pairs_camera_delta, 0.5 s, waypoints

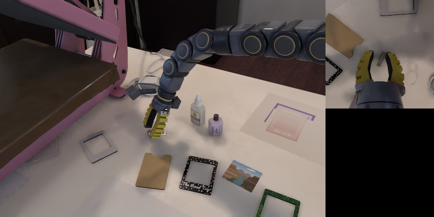R -28 49 735, -35 83 45, -38 -56 74, 30. Camera 536, -7 -77 -63

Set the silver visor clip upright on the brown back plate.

position x=-6 y=+1 z=+13 rotation rx=+1.2 ry=+11.8 rz=+9.8 grip=-2
